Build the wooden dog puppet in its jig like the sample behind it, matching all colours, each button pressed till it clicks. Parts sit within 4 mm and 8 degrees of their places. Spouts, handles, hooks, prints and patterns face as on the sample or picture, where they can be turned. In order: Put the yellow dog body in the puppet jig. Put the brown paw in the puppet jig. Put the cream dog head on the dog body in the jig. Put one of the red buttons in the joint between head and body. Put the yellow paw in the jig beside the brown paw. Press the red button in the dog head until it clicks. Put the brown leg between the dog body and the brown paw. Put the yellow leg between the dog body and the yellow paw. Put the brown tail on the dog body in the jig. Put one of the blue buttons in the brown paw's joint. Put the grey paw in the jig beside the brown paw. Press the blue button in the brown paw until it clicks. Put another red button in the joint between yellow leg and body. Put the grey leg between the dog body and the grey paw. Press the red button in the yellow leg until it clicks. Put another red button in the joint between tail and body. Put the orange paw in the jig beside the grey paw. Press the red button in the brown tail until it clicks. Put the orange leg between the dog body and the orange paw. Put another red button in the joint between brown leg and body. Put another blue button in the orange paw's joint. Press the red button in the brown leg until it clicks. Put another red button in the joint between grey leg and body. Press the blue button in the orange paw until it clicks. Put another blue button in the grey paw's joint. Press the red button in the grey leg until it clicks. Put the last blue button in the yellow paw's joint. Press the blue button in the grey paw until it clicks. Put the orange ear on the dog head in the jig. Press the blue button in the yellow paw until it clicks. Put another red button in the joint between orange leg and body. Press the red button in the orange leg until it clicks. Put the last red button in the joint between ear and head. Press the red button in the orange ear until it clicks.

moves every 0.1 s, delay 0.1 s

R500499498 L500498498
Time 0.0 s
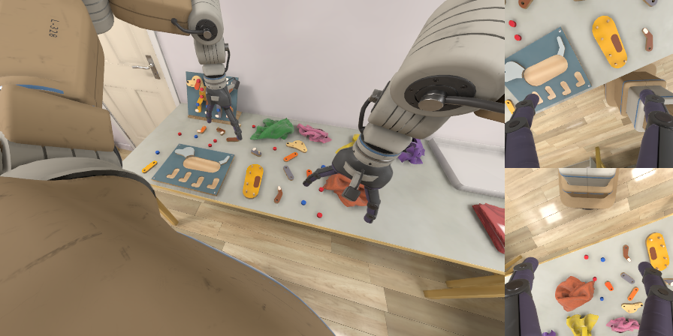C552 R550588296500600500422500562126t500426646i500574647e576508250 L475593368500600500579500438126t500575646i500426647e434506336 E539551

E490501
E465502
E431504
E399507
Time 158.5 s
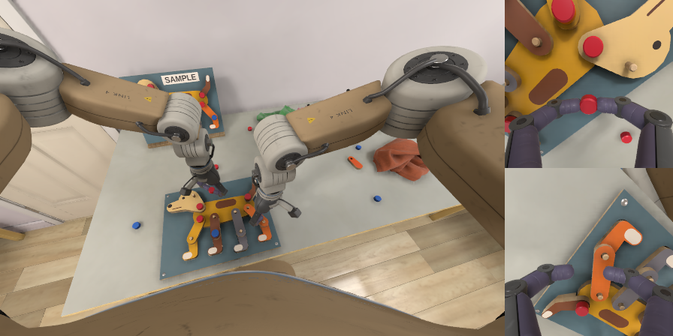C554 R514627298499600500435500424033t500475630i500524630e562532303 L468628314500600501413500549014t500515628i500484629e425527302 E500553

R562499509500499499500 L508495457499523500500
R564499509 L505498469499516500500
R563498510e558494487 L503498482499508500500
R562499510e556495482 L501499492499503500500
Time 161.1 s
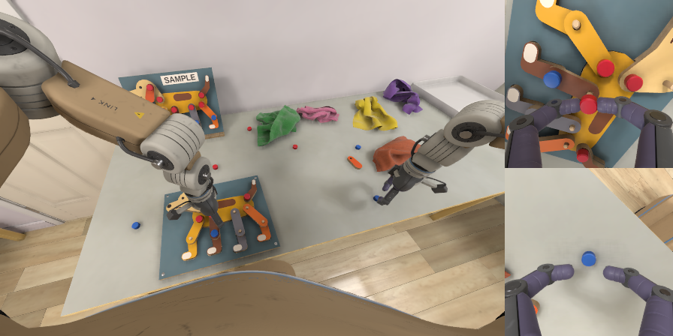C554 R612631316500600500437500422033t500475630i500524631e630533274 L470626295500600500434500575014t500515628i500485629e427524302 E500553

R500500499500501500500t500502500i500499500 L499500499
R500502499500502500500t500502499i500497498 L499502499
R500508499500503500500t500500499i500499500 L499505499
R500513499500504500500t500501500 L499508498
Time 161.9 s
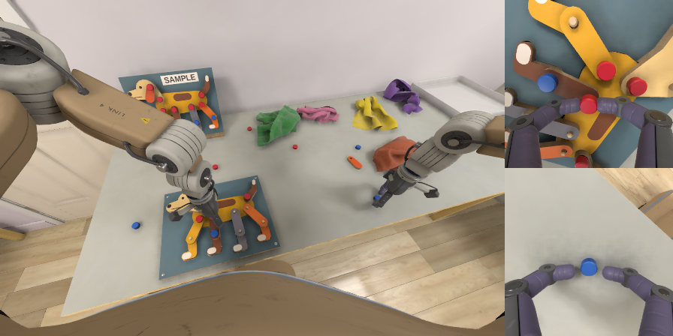C554 R612638316500600499433500426031t500476630i500523631e629537275 L470629295500600500434500575014t500515628i500485629e427527302 E500553

R499501499
hold
hold
Rt500511500i500489500 L499500499
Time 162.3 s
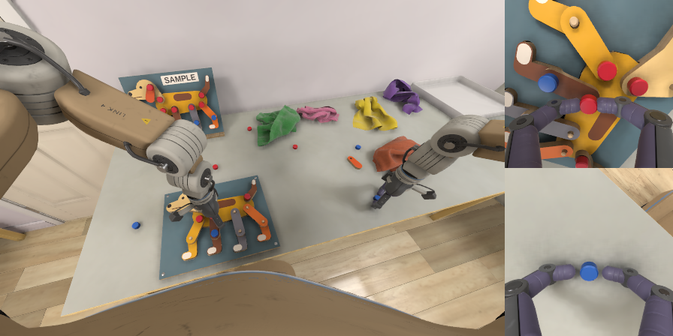C554 R612640316500600500433500426030t500476630i500523630e629537276 L470629295500600500434500575014t500515628i500485629e427527302 E500553

Rt500505498i500492497 L499501500
Rt500510495i500485492 L499501500
Rt500511493i500481488 L499502499
Ri500483491 L499502498
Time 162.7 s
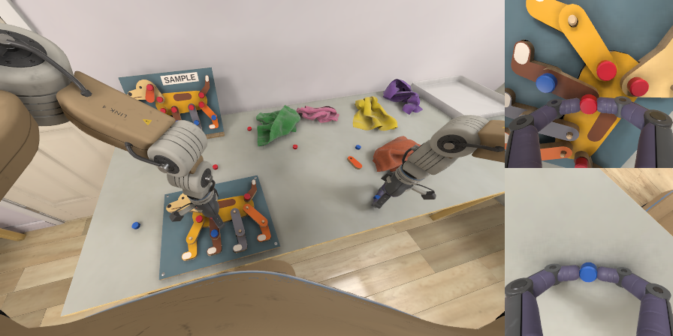C554 R612640316500600500433500426016t500483628i500515627e629538275 L470630296500600500434500575014t500515628i500485629e427528302 E500553

Rt500511495i500484494 L499502499
Rt500512494 L499502499
Ri500484493 L499502499
Ri500483491
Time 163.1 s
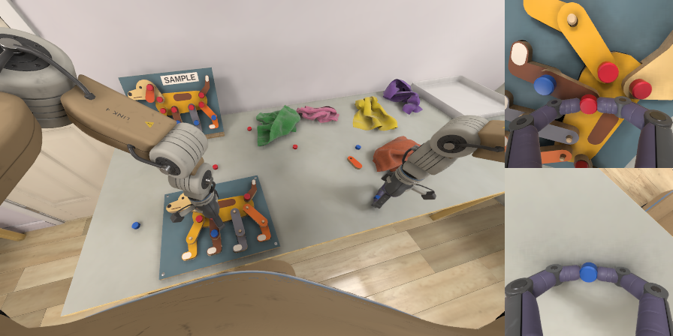C554 R612640316500600500433500426014t500484629i500515629e629538275 L470632295500600500434500575014t500515628i500485629e428529302 E500553

L499500499
hold
hold
hold
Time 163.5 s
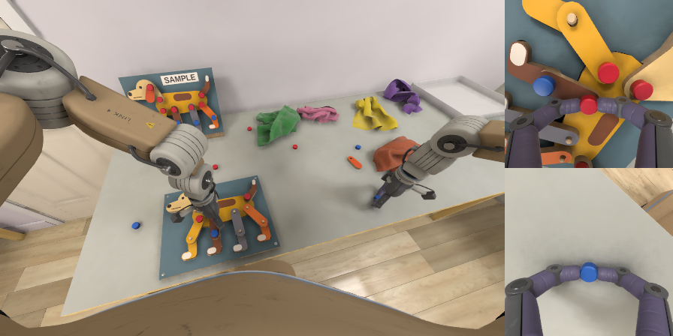C554 R612640316500600500433500426014t500484629i500515629e629538275 L470632295500600500434500575014t500515628i500485629e428529302 E500553

Lt500492496i500515491
Lt500497499i500506498
Lt500501500i500499500
L500499499t500503500i500497500
Lt500505500i500496500
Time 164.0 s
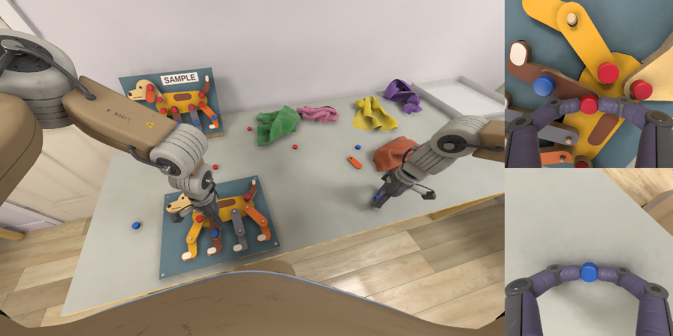C554 R612640316500600500433500426014t500484629i500515629e629538275 L470632295500600500434500575017t500517629i500484629e428529302 E500553

Lt500507501i500494501
L499499499t500507501i500493501
Lt500503501
Li500495502
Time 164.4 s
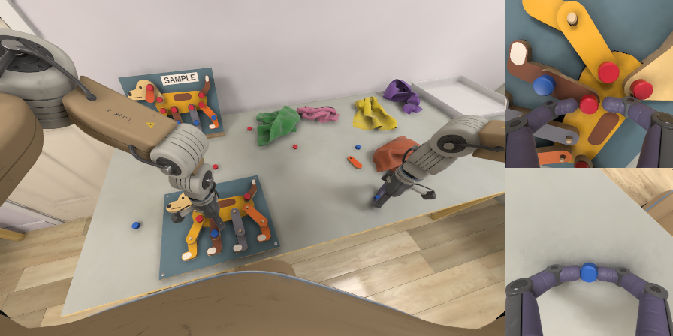C554 R612640316500600500433500426014t500484629i500515629e629538275 L470632295500600500434500575029t500525630i500478629e428529302 E500553

Lt500499500i500496502
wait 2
L499499499i500497502
L499498499
L499497499i500498502
L499492499
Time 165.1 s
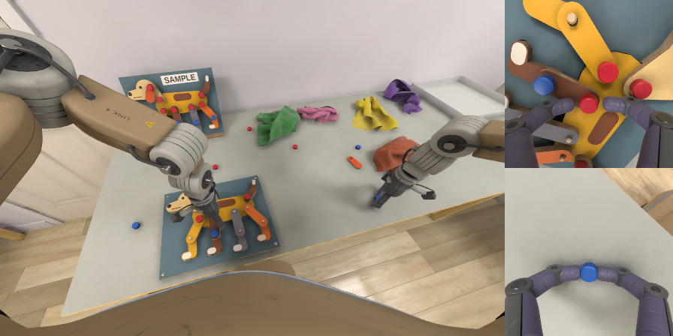C554 R612640316500600500433500426014t500484629i500515629e629538275 L470631296500600500434500575032t500524630i500475631e428529302 E500553

L498488500i500500501
L494488504i500502499
L491492509i500503499
L491498509
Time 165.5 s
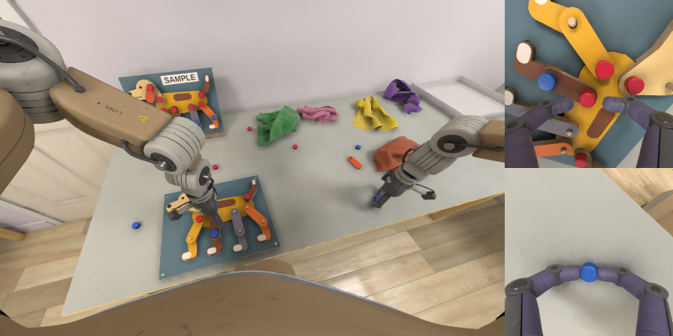C554 R612640316500600500433500426014t500484629i500515629e629538275 L469628296500600500434500575033t500524630i500474632e426526302 E500553

L492502507
L495507503
L498510500501500500500
L499512499
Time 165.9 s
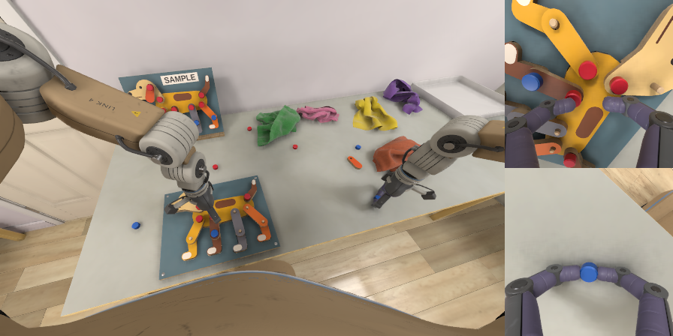C554 R612640316500600500433500426014t500484629i500515629e629538275 L467629299501600499434501575030t500524630i500477630e423526302 E500553

L498513500
L497512501i500498505
L496511502i500497508
Li500496510
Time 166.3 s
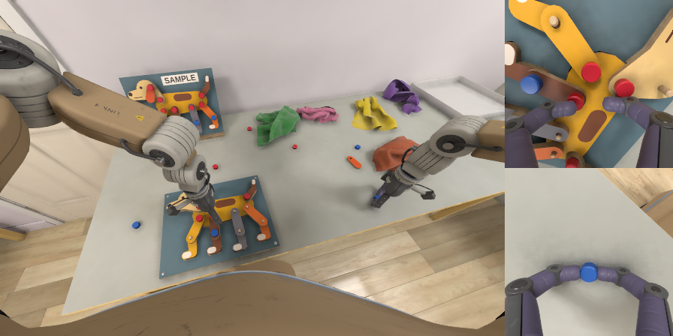C554 R612640316500600500433500426014t500484629i500515629e628538277 L467631300501600499435501576028t500524630i500479624e423528303 E500553

Lt500500501i500496512
Li500496513
Li500495514
R499498500 L496509502i500494514
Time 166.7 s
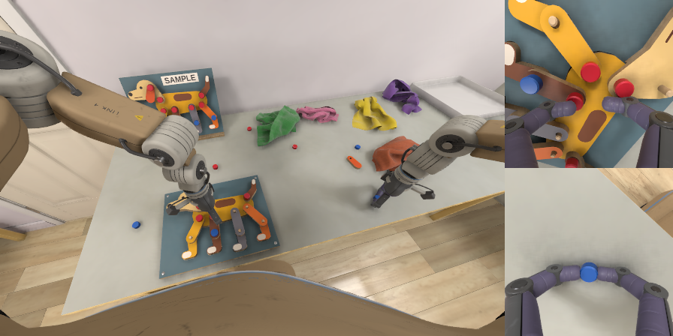C554 R612640316500600500433500426014t500484629i500515629e628538277 L467630300502600499435502576028t500523630i500478624e422528303 E500553

R499496500 L496503503i500493515e509498500
R496492499 L495496503502499503500e506492500
R486484496 L496491502
R473477493 L497490501
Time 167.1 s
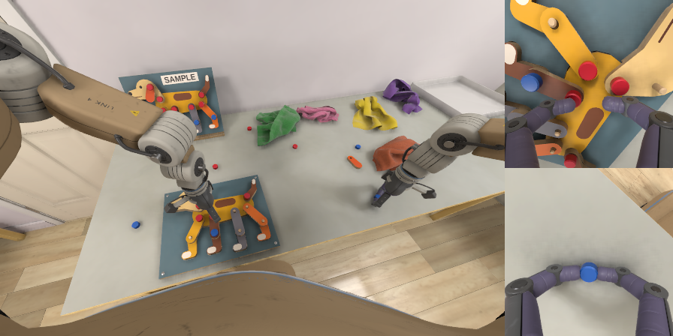C554 R611639316500600500433500426014t500484629i500515629e628537276 L466628300501600499435501576031t500524630i500476632e422525302 E500553

R455474488 L499493503501500501500i500498503
R441475485 L499497508i500500499
R434479483 L498501524i500504493
R433484483 L496504540i500504493
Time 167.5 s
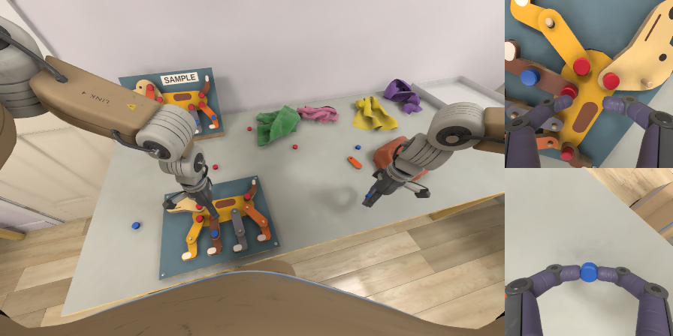C554 R595630312500600500433500426014t500484629i500515629e627533278 L466626302500600500434500576034t500524630i500473639e422524301 E500553

R432491483e462495534 L496505553i500503494
R432496484e454496536 L496505558
R432498484 L495505560501501500500
R431499483500500501500 L495504561
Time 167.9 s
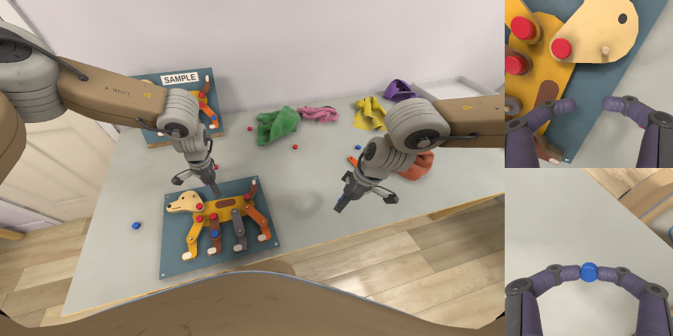C554 R568626305501600500433501425014t500484629i500515629e612531291 L465628322499600499434500575030t500524630i500477631e425527302 E500553

R431500482 L495506557e532528502
R433499483 L496505548e536532499
R433499483e432495513 L497503531e532527498
R432498483e429491506 L499500518e525517497
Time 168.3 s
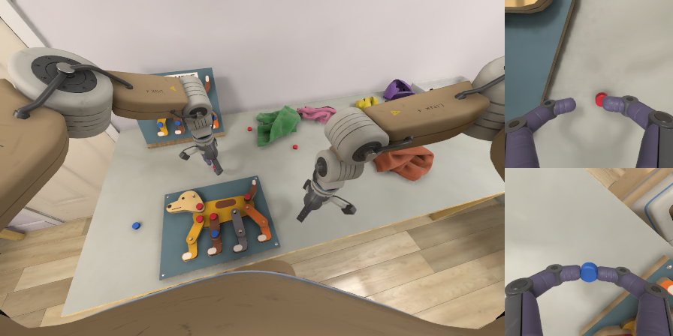C554 R540626299500600500433501425014t500484629i500515629e587533302 L463631345500600499435501576030t500524630i500477631e438535302 E500553

R439498485e437497499 L499499505
R447499486e449502496
R464499490e468504497
R482499495e484504496 L500500498
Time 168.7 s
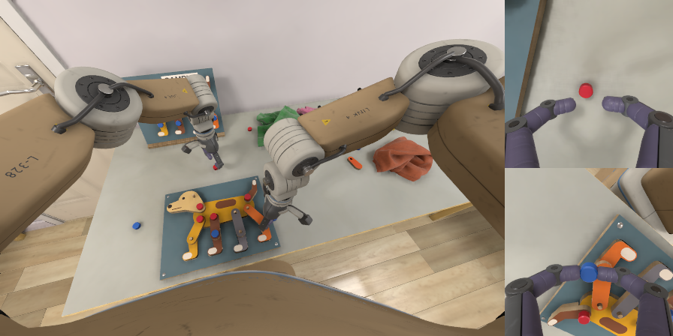C554 R515626292501600500433501426014t500484629i500515629e560531302 L463631351500600500435500576030t500524630i500477631e444539302 E500553

R493499498
hold
hold
hold
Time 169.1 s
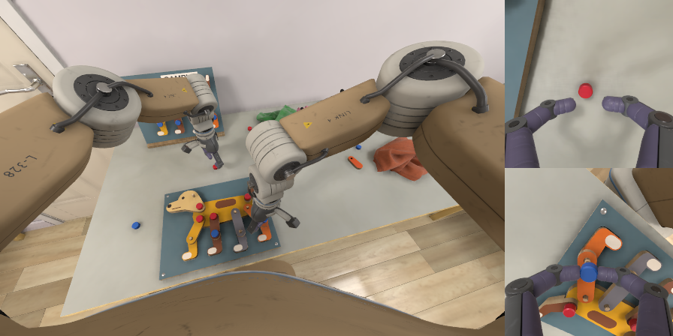C554 R510626291500600500433500426014t500484629i500515629e555531301 L463631351500600500435500576030t500524630i500477631e444539302 E500553

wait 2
R501499499 L500498497
R502499499 L501498496
R502499499
hold
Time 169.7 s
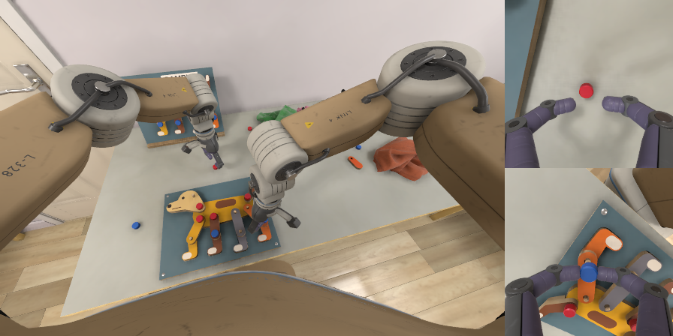C554 R510626291500600500433500425014t500484629i500515629e556531301 L463631350500600500435499576030t500524630i500477631e443539302 E500553

R501499499
hold
R501500499
R500501500 L500500497
R500503500t500512493i500484492 L500504497
R500506500 L500510496e506515498
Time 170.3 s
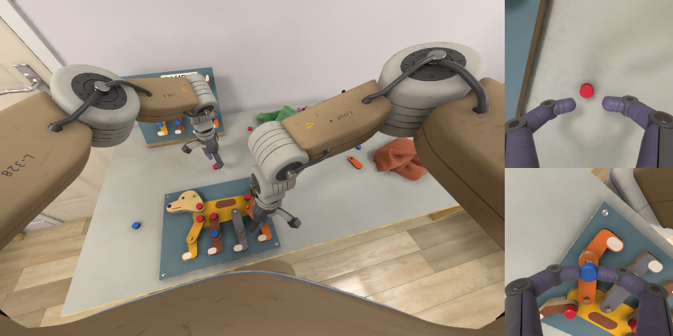C554 R510626291500600500433500426014t500484629i500515629e556532301 L463631350500600500435499576030t500524630i500477631e443539302 E500553

R500508499 L500514496
R500506499 L500516497
R500503499 L500514498
L500509498
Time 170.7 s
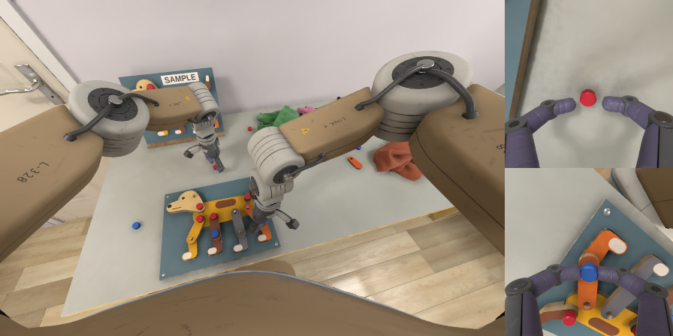C554 R510629292500600500433500425014t500484629i500515629e555534301 L463637350500600500435500576030t500524630i500477631e445545301 E500553

L499503497
L499500497
hold
hold
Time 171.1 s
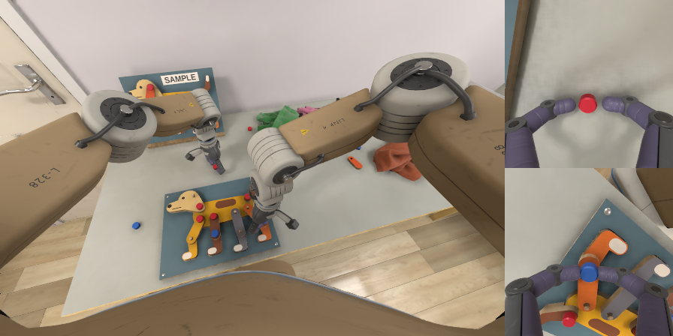C554 R510630292500600500433500425014t500484629i500515629e555534302 L463640350500600500435499576029t500523630i500477630e446547301 E500553

Lt500492500i500509500
R500500499 Lt500489500i500511500
R500501499 Lt500495500i500506500
R500502499 Lt500497497i500508495
R500502499 Lt500493494i500516490
